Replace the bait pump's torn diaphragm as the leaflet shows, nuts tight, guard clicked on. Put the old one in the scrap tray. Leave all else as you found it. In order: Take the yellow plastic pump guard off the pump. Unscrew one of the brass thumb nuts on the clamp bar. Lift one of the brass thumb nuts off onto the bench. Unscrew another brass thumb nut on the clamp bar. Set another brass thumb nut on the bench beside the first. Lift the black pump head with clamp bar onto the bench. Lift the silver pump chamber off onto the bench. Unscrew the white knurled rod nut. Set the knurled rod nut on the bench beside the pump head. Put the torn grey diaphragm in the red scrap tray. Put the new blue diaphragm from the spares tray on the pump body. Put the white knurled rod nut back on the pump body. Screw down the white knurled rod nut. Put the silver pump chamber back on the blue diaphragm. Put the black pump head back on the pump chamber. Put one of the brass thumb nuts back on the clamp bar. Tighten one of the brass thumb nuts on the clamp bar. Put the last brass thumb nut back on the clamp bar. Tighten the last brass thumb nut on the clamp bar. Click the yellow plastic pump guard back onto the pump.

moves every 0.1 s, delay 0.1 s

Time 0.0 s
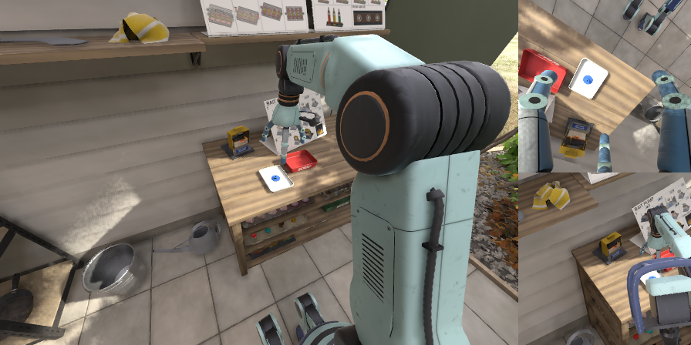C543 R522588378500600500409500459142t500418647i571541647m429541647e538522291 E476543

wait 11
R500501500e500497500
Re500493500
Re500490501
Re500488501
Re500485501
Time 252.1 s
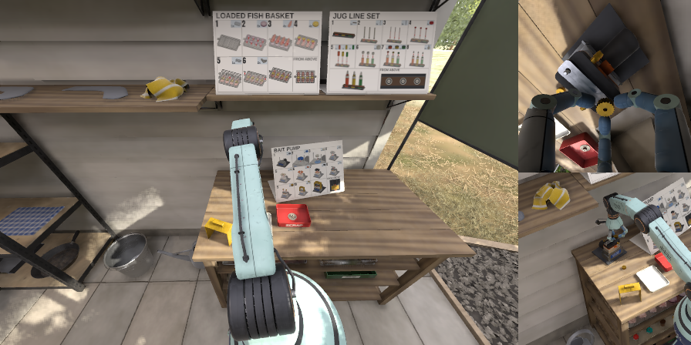C538 R486651447500600500587500549030t500477633i520512632m480512633e489563363 E410538

Rt500505500i496498500m505497500
Rt500504500i496497500m505497500
Rt500499499i499499499m501499499
Rt500505496i491495494m509495493
Rt500511491i484491487m516491486
Rt500515489i479488483m521488482
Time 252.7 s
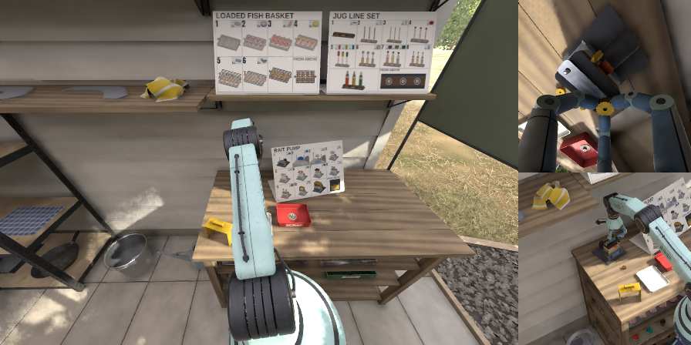C538 R486651447500600500587500549020t500482632i516509632m484509633e489563363 E410538

Rt500512492i482490486m518490486
Rt500509494i486492490m514492490
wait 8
R500499500500507500500
R500499500500519500500
R500499500500528500500
R500499500500532500500t500511493i483493488m515489488
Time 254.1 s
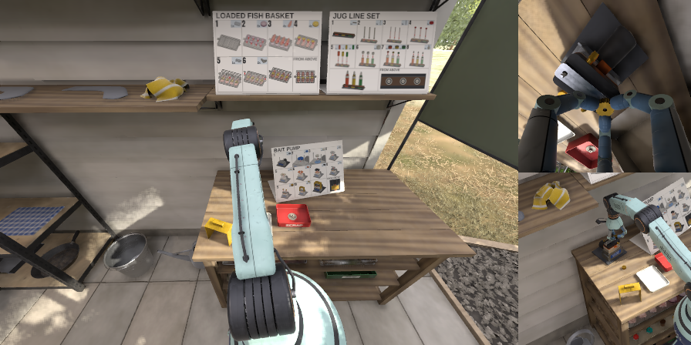C538 R486651447500600500593500538018t500483631i516508632m486509632e489563363 E410538

R500499500500525500500t500512492i480493486m516487486
R500499500500512500500t500514491i478494484m517485484
Ri477494484m517484484
Rm516484484
hold
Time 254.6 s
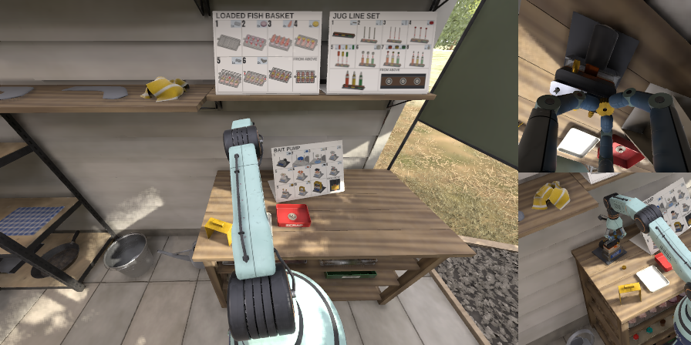C538 R486651447500600500600500505019t500483632i518506632m487511632e489563363 E410538

R500499500500507500500
R500499500500520500500i476495483m516483484
R500499500500529500500
R500499500500532499500
R500499500499525499500i476496483m515482484
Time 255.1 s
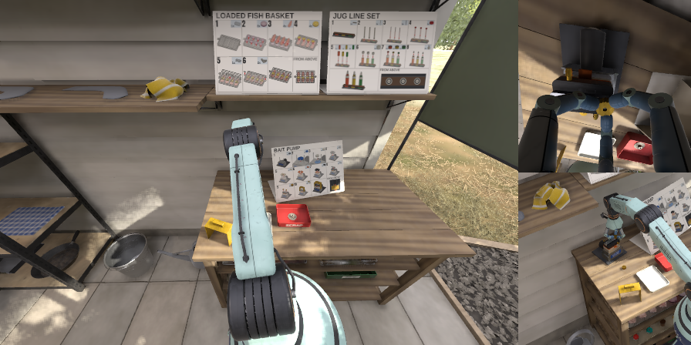C538 R486651447500600500597500474019t500483632i518505632m487511632e489563363 E410538

R500499500499512500500
hold
R500499500500501500500
Ri475497482m515481483
R500499500500508500500
R500499500500521500500
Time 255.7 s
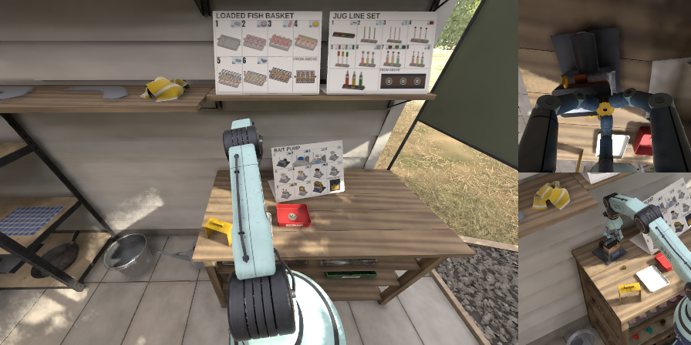C538 R486651447500600500591500460019t500483632i518506632m487511632e489563363 E410538

R500499500500529500500i474498482m514480483
R500499500500532500500
R500499499500525500500
R500499499500513500500
hold
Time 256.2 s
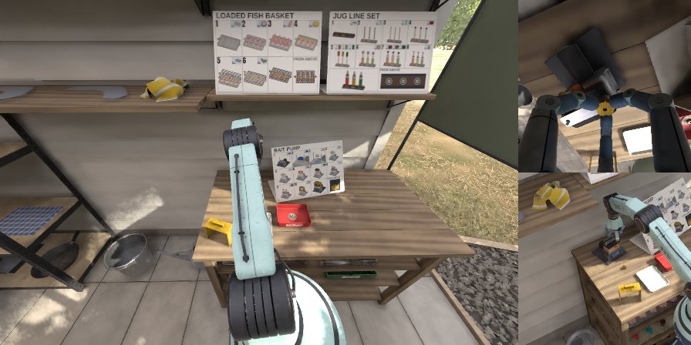C538 R486651447500600500565500424019t500483632i517506632m487511632e489563363 E410538

Ri475499483m514479483
hold
R500499500500507500500
R500499500500517500500
R500499499500519500500m514478482
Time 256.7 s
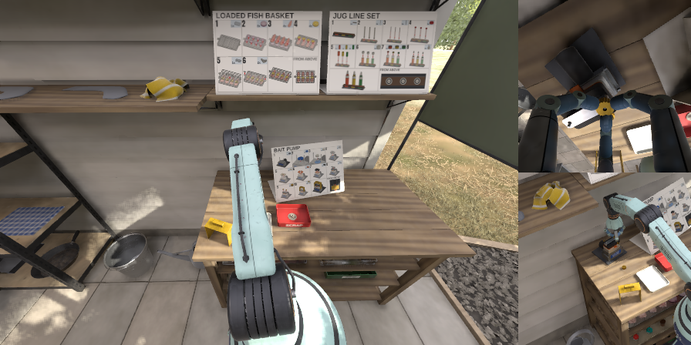C538 R486651447500600500561500420018t500483632i516508632m486510632e489563363 E410538

hold
hold
hold
R500500500500512500500
R500500500500521500500m516483483
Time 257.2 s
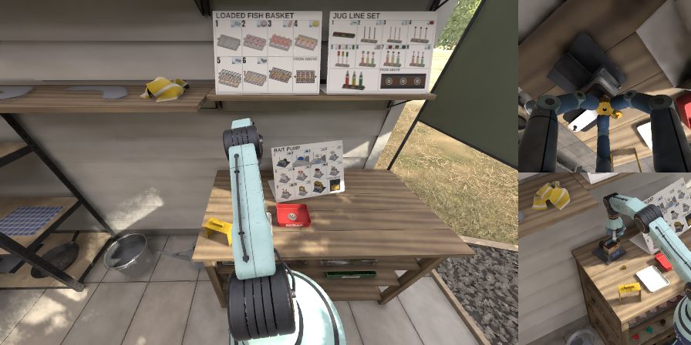C538 R486651447500600500547500412018t500483632i516508632m484506632e489563363 E410538

R500500499500516500500
hold
R500500500500502500500
Ri476495482m516485484
Rt500511493i482493487m514490489
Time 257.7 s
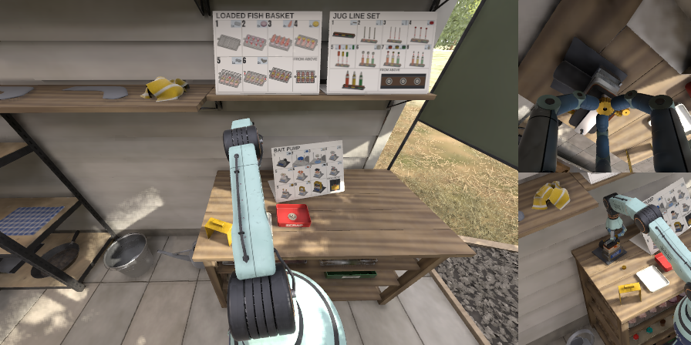C538 R486651447500600500530500404018t500483632i516509632m484505632e489563363 E410538

Rt500504498i493499497m505496497
Rt500499500i501500500m499500500
R501500500t500497500i502502500m497501500
Rt500495500i503502500m496502500
hold
Ri501501500
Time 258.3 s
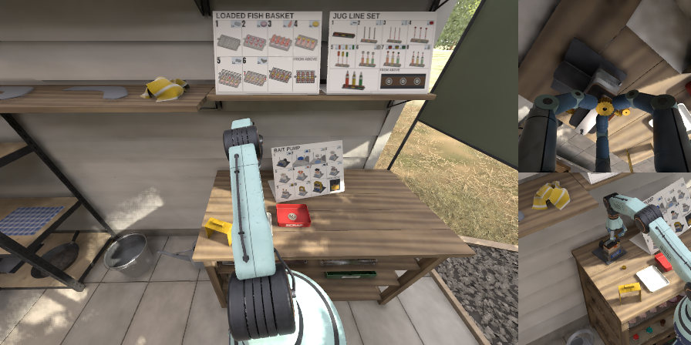C538 R486651447500600500529500404024t500480632i518510632m482506632e489563363 E410538

Rm499503500
R500498500m500503500
R500489499i501500500m500503500
R500481499500499500500
R499482496500495500500m500502500
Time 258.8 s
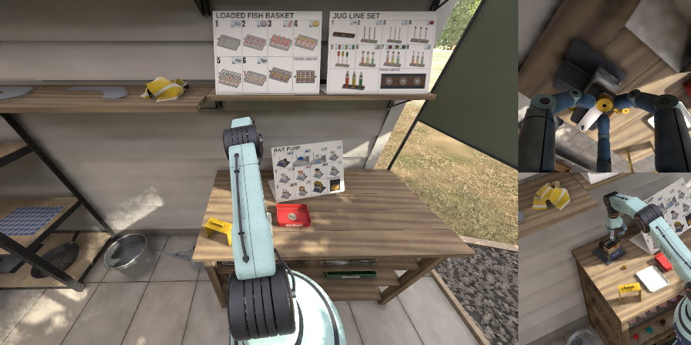C538 R486648447500600500529500404028t500477632i519511632m480510632e489562363 E410538

R498489493500488500500
R497496485500474500500
R495502477500461500500
R494504473500455500500
R494505473500452500500
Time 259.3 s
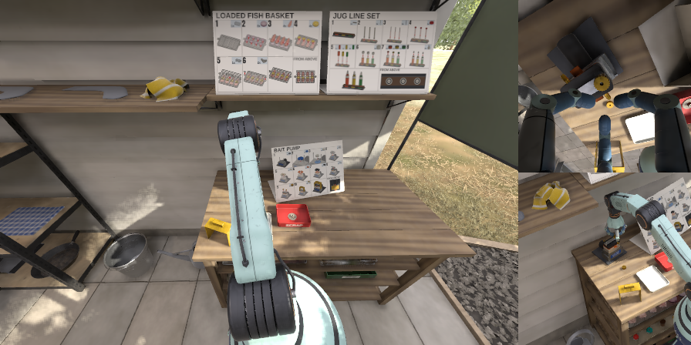C538 R484645439500600501568501427029t500477632i520511632m480512632e488553357 E410538

R494507472500452500500
R494509472500454500500
R495511473500453500500
R495514475499452500500
R495517478499452500500
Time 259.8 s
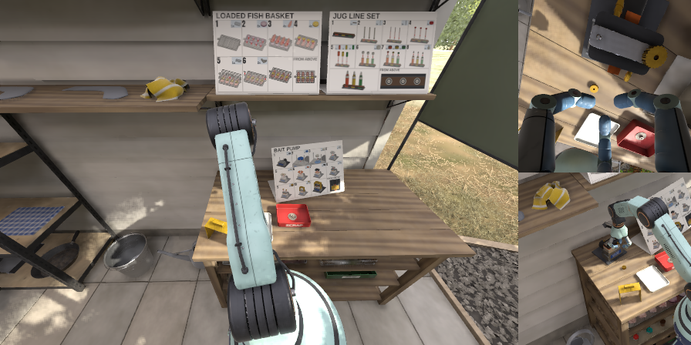C538 R481649424500600501600500508029t500477632i520511632m480512632e485543348 E410538

R496520481500452500500
R497522484500453500500
R497525487500452500500
R498527492500451500500
R499527496500453500500
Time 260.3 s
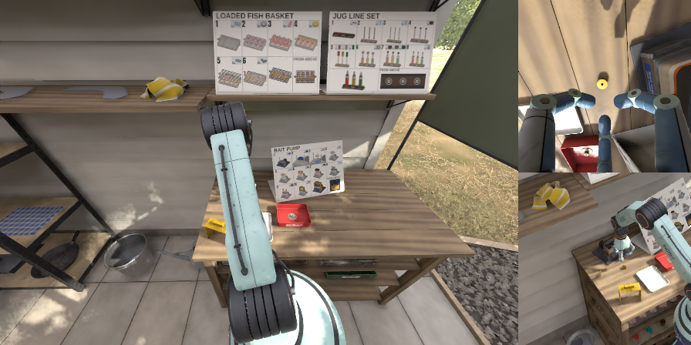C538 R479662415500600500555500583029t500477632i520511632m480512632e482542347 E410538

R500524498500460500500
R500519499500469500500
R500511499500482500500
hold
R500500500500499500500
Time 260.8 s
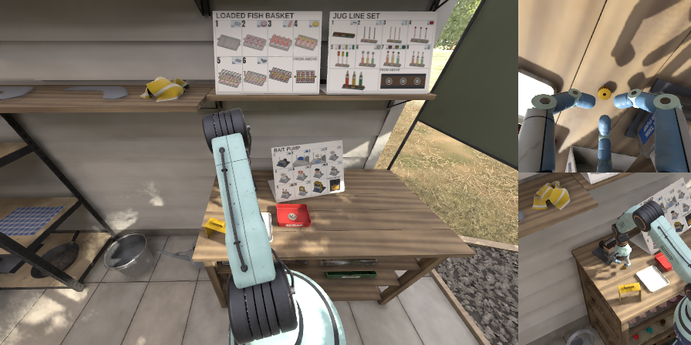C538 R479671414500600500502500600029t500477632i520511632m480512632e481547351 E410538

hold
R500501500
R500508500
R500515500
R500518500
R500517500
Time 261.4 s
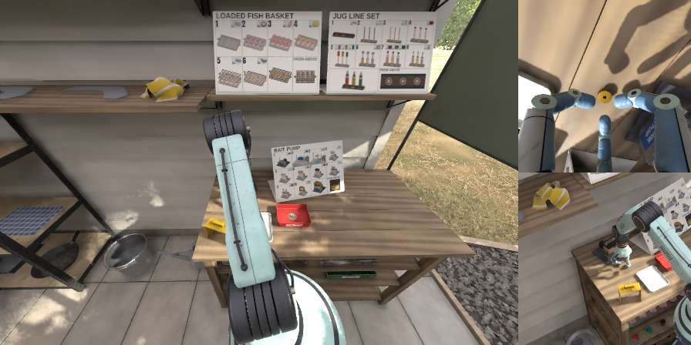C538 R479675414500600500501500600029t500477632i520511632m480512632e481549353 E410538

R500515500
R499512500
R499507500
R500503500
hold
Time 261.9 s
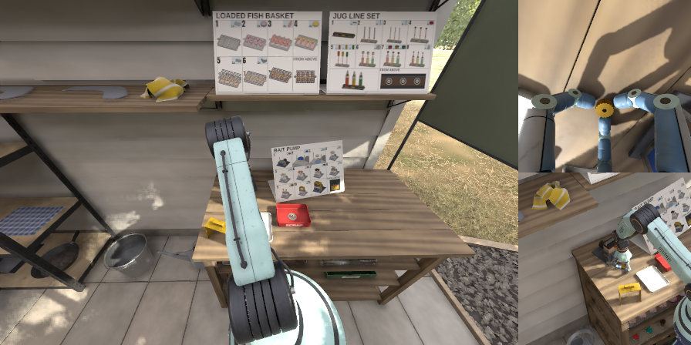C538 R479682414500600500501500600029t500477632i520511632m480512632e480554356 E410538

Rt500505500i496498500m504498500
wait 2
Rt500503500i496498500m504498500
Rt500499500i499500500m501499500
Rt500501499i497498498m503498498
Rt500503497i494497496m506496496
Rt500505497i494496496m506496496
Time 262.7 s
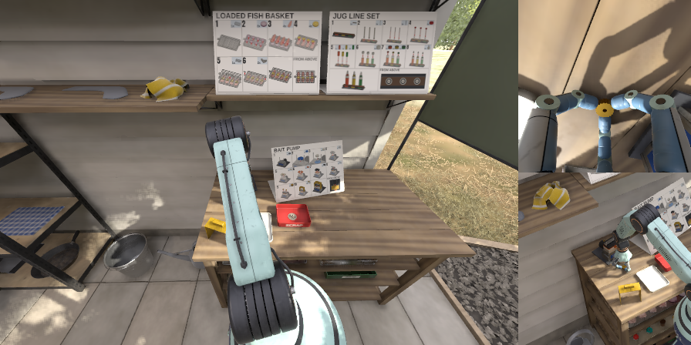C538 R479682414500600500501500600021t500481632i516509632m484510632e480554356 E410538

Ri493496496m507496496
hold
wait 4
R500501501
hold
R500500500
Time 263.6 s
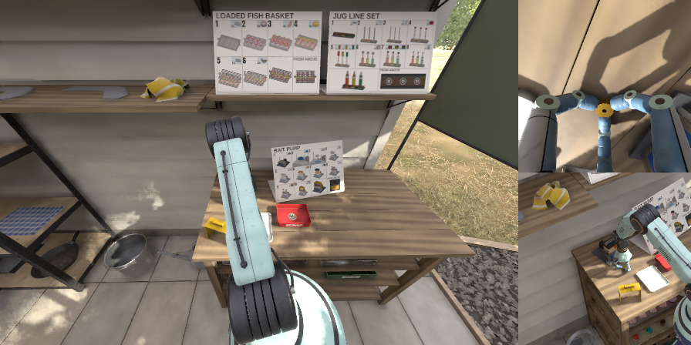C538 R479682414500600500501500600019t500482632i515508632m485509631e480554356 E410538

hold
R500499500
R500489500
R500476500
R500462500
R500455500500498500500
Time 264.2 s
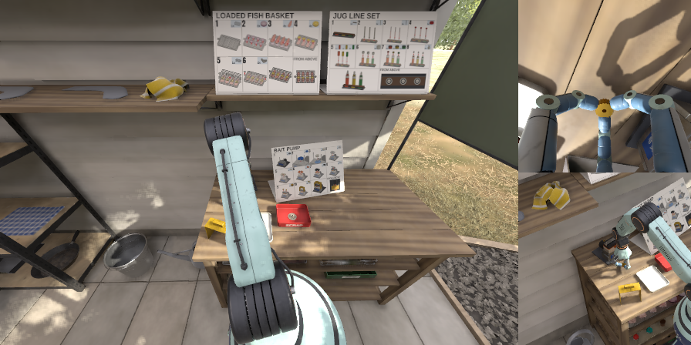C538 R479675414500600500501500600019t500482632i515508632m485509632e481551353 E410538

R499460503500488500500
R498469507499475500500
R497479511499463500500
R496484513500455500500
R495486514500451500500
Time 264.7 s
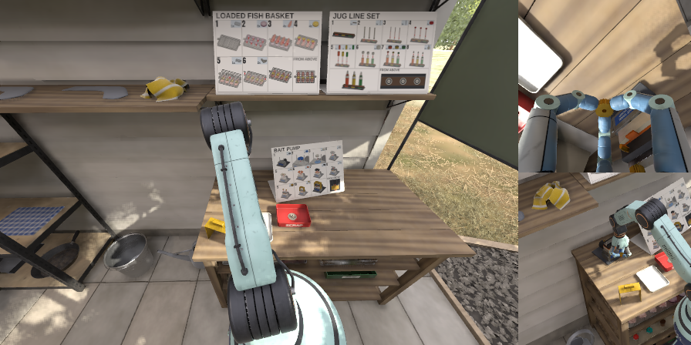C538 R478657418500600500459500591019t500482632i515508632m485509632e482543347 E410538

R495487514500451500500
R495488515500450500500
R495488515500451500500
R495488516500450501500
R495489516501450501500
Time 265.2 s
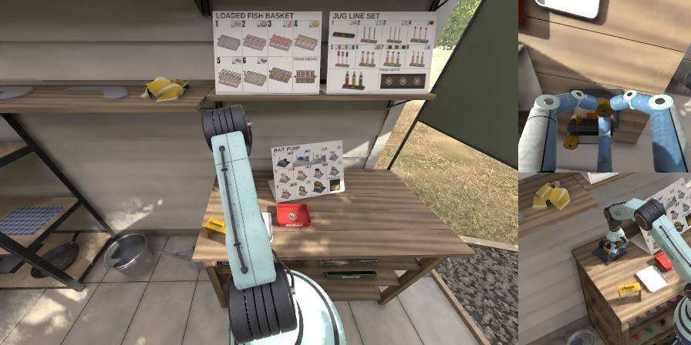C538 R475650426500600500403500522019t500482632i515508632m485509632e482545349 E410538

R495491517501450500500
R494492518500450500500
R493494519500450500500
R494496518501451500500
R494497518501452500500
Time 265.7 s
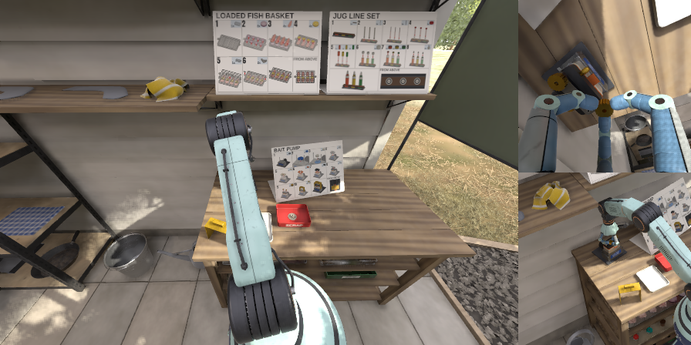C538 R472646435500600500425500434019t500482632i515508632m485509632e481551354 E410538

R494497518501452500500
R495498515500459501500
R496498512500468501500i495496497m505496497
R498498507500482500500
hold
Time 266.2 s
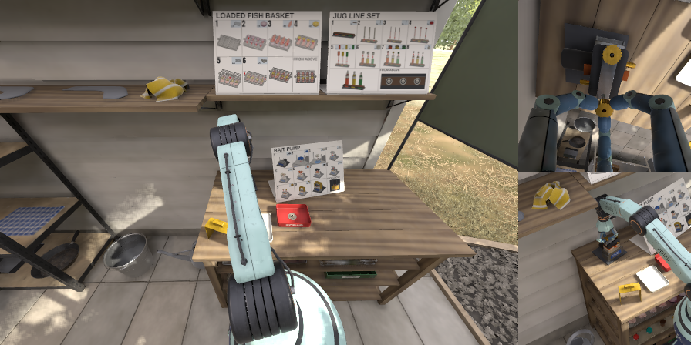C538 R470645443500600500489500401019t500482632i516508632m485509632e481559359 E410538

hold
hold
R500508500
R500514500
R500514500
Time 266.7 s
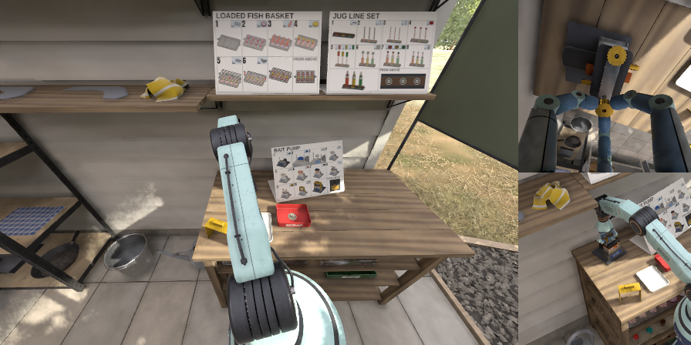C538 R469647443500600500491500400019t500482632i516508632m485508632e481560360 E410538

R500509500
R500507500
R500506500
hold
hold
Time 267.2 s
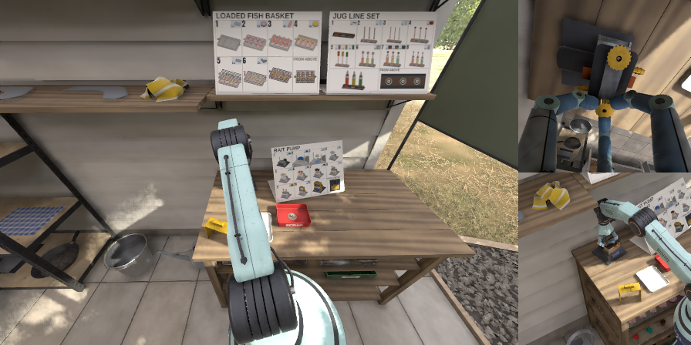C538 R470651443500600500491500400019t500482632i516508632m485509632e481562361 E410538

Rt500505498i493495496m507495496
R500501501501504500500t500506497m507495495
R500501501500523500500i492495495
R500500500500544500500m507494495
R500500500500553500500
R500500500499555500500
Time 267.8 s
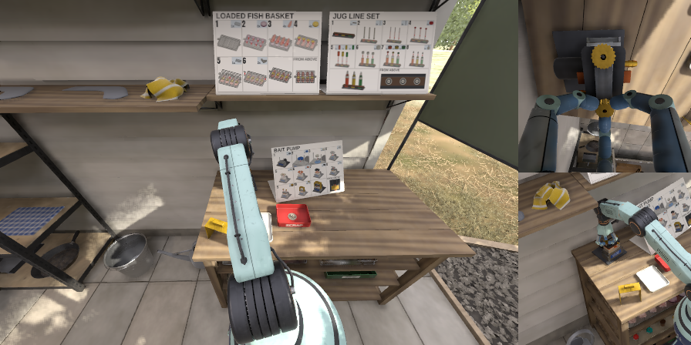C538 R470651443500600500458500409019t500482632i516508632m485509631e481562361 E410538

R500500501499556500500
R500500501500555500500
R500500500500555500500
R500500500500556500500
R500500500499556500500
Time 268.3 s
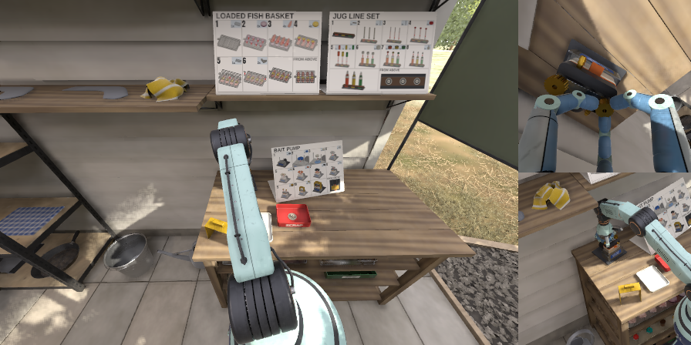C538 R470651443500600501401500490019t500482632i516508632m485509631e481562361 E410538

R500500500499555500500
R500500500500555500500
R500500500500556500500
R500500500500556500500
R500500500499555500500
